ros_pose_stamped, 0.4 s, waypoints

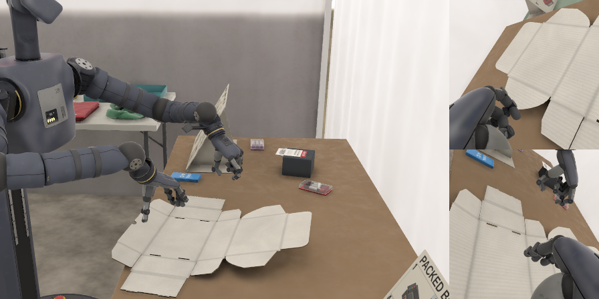R 519 -138 903, 1 5 -100, 36 93 5, 96, tips 16 -12 123, 21 104 125, 4 106 125, -13 107 122, -28 104 102. L 628 142 898, 3 -1 -100, -89 45 -3, 29, tips 17 -17 107, 16 -77 108, 6 -44 74, -10 -40 66, -21 -39 60. Base. Camera 1026 -1304 1516, -26 91 -33, 96 27 1
right_pose: {position: {x: 0.5185, y: -0.1380, z: 0.9033}, orientation: {x: 0.183, y: 0.983, z: 0.024, w: 0.002}}
right_gripper: {position: 0.0960}
right_thumb: {thumb_x: 0.0155, thumb_y: -0.0121, thumb_z: 0.1230}
right_index: {index_x: 0.0212, index_y: 0.1043, index_z: 0.1247}
right_middle: {middle_x: 0.0044, middle_y: 0.1061, middle_z: 0.1255}
right_ring: {ring_x: -0.0125, ring_y: 0.1068, ring_z: 0.1216}
right_little: {little_x: -0.0281, little_y: 0.1044, little_z: 0.1022}
left_pose: {position: {x: 0.6279, y: 0.1422, z: 0.8979}, orientation: {x: -0.523, y: 0.852, z: -0.013, w: 0.007}}
left_gripper: {position: 0.0289}
left_thumb: {thumb_x: 0.0168, thumb_y: -0.0167, thumb_z: 0.1068}
left_index: {index_x: 0.0161, index_y: -0.0775, index_z: 0.1082}
left_middle: {middle_x: 0.0059, middle_y: -0.0438, middle_z: 0.0744}
left_ring: {ring_x: -0.0101, ring_y: -0.0403, ring_z: 0.0663}
left_little: {little_x: -0.0214, little_y: -0.0388, little_z: 0.0597}
base: {forward: 0.0000, left: 0.0000, turn_left: 0.000}

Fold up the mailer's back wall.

right_pose: {position: {x: 0.5187, y: -0.1375, z: 0.9027}, orientation: {x: 0.182, y: 0.983, z: 0.025, w: 0.001}}
right_index: {index_x: 0.0217, index_y: 0.1062, index_z: 0.1244}
right_middle: {middle_x: 0.0044, middle_y: 0.1057, middle_z: 0.1253}
right_ring: {ring_x: -0.0126, ring_y: 0.1067, ring_z: 0.1216}
right_little: {little_x: -0.0282, little_y: 0.1043, little_z: 0.1022}
left_pose: {position: {x: 0.6271, y: 0.1412, z: 0.8981}, orientation: {x: -0.523, y: 0.852, z: -0.013, w: 0.007}}
left_gripper: {position: 0.0390}
left_thumb: {thumb_x: 0.0655, thumb_y: -0.0929, thumb_z: 0.0804}
left_index: {index_x: 0.0242, index_y: -0.1391, index_z: 0.1016}
left_middle: {middle_x: 0.0039, middle_y: -0.1473, middle_z: 0.1085}
left_ring: {ring_x: -0.0171, ring_y: -0.1293, ring_z: 0.1088}
left_little: {little_x: -0.0382, little_y: -0.0994, little_z: 0.0991}
base: {forward: 0.0001, left: 0.0000, turn_left: 0.000}
